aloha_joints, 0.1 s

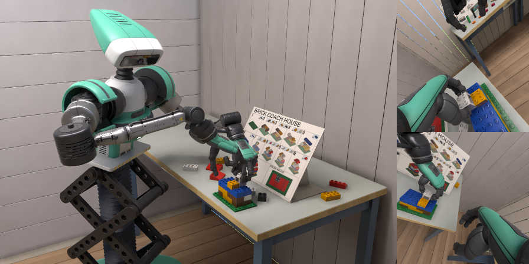R joints 90 61 -76 114 79 -61 16, 520 -150 961, 0 1 -100, 79 61 1, 44, tips 15 17 124, 24 77 125, 6 77 125, -10 40 66, -22 39 60. L joints 43 27 -38 110 40 -80 10, 511 45 858, 0 -1 -100, -78 62 0, 26, tips 15 -24 125, 25 -65 126, 6 -65 126, -10 -43 56, -22 -42 51. Torso joints 217. Base. Camera 894 -1172 1426, -40 87 -30, 91 41 -1
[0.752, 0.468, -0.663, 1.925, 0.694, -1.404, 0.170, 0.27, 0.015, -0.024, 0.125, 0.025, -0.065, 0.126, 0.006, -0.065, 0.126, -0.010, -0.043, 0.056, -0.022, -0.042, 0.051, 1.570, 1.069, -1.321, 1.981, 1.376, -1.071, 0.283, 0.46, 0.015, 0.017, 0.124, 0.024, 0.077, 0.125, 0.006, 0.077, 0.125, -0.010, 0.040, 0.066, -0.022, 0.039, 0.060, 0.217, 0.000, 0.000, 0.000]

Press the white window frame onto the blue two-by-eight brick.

[0.750, 0.468, -0.664, 1.922, 0.693, -1.399, 0.168, 0.11, 0.018, -0.051, 0.116, 0.022, -0.052, 0.122, 0.005, -0.052, 0.120, -0.011, -0.043, 0.056, -0.021, -0.042, 0.051, 1.570, 1.069, -1.321, 1.981, 1.376, -1.071, 0.283, 0.46, 0.015, 0.018, 0.124, 0.024, 0.077, 0.125, 0.006, 0.077, 0.125, -0.010, 0.041, 0.065, -0.021, 0.039, 0.059, 0.217, 0.000, 0.000, 0.000]
